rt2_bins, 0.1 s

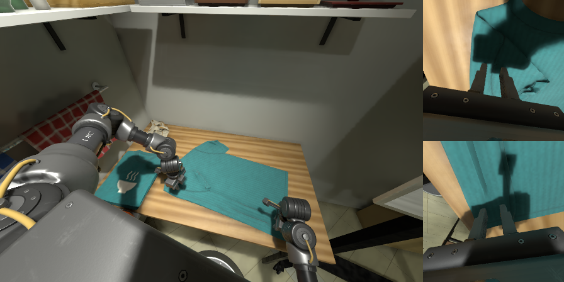R 408 -172 46, 4 -1 -100, 100 0 4, 25. L 391 337 51, 3 0 -100, 100 -1 3, 25. Base. Head 23 46. Camera 124 32 776, 64 27 -72, 39 -92 0

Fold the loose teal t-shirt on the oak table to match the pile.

0 143 126 130 128 125 128 190 143 126 131 128 125 128 190 128 128 128 128 128
